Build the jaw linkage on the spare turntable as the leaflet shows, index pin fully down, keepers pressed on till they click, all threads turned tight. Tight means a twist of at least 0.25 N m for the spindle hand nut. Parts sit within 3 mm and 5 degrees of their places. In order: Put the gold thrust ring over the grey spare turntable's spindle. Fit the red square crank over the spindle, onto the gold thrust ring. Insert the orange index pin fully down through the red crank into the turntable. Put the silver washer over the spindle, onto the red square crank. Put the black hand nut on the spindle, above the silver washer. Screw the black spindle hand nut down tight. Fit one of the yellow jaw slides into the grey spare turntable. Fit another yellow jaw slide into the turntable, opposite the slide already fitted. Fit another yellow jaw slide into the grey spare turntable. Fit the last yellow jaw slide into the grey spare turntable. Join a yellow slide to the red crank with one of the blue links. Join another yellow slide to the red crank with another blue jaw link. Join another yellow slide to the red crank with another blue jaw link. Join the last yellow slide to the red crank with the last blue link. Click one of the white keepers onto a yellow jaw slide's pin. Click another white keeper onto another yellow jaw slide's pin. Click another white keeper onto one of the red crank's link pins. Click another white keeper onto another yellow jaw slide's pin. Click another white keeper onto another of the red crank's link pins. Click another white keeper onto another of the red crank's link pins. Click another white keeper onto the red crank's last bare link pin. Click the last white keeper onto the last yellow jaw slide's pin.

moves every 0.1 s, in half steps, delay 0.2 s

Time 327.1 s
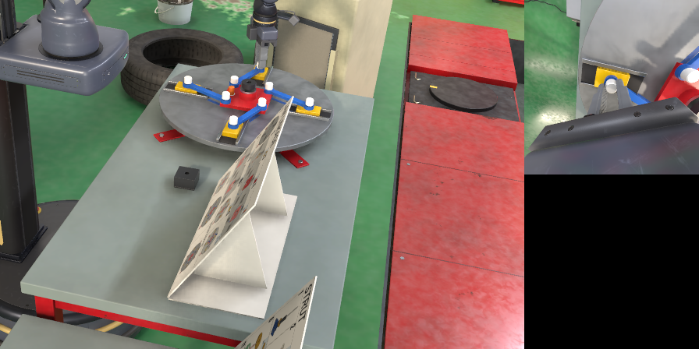C534 R522736734500600500532500405020e465619715

hold
hold
hold
hold
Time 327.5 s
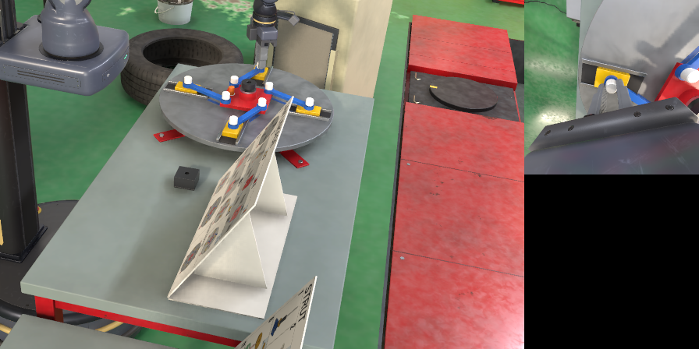C534 R522736734501600500532500405020e465618715

hold
R496496498
R496494498
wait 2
R496496498
R496498498498500501510
hold
R499498498
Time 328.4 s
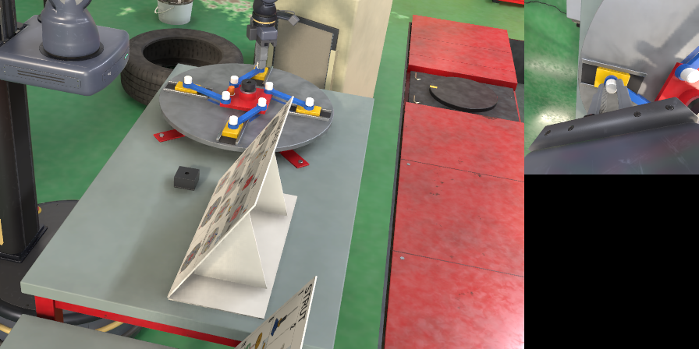C534 R522737734501600500532500405022e465618715

hold
R499498498
R497488500
R496474498500500500530
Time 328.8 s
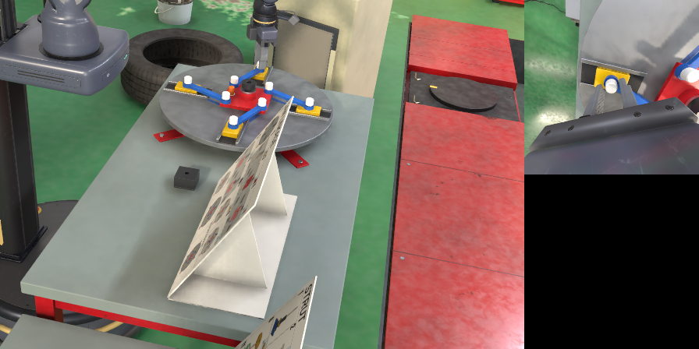C534 R522736734500600500532500405030e465618715

R488454495
R477436491
R459418485
R443410480
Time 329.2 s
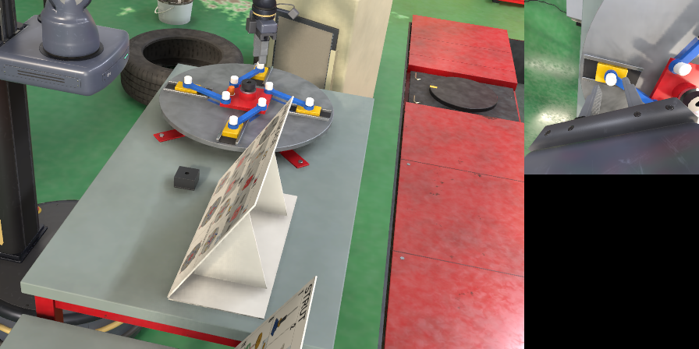C534 R519728733500600500532499405049e460612713

R439410478
R445422481
R456440485
R466460487
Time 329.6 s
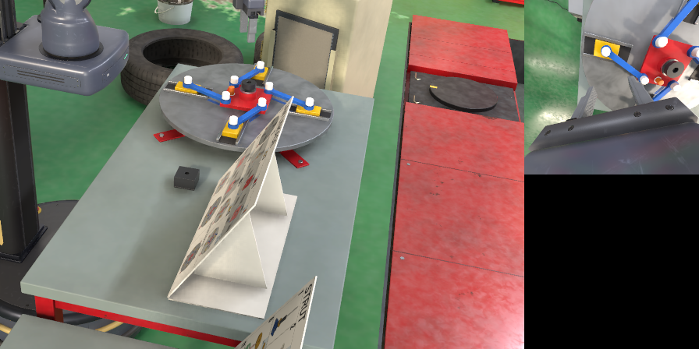C534 R507709729501600500532499405060e445598708

R479486491
R490504495
R497508497
hold
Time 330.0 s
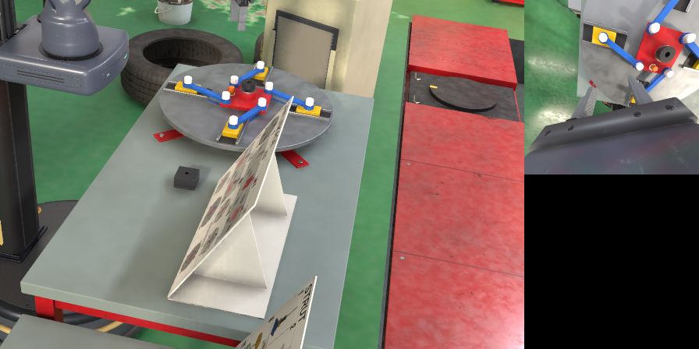C534 R503705727500600500532499405060e440595706

hold
hold
hold
hold
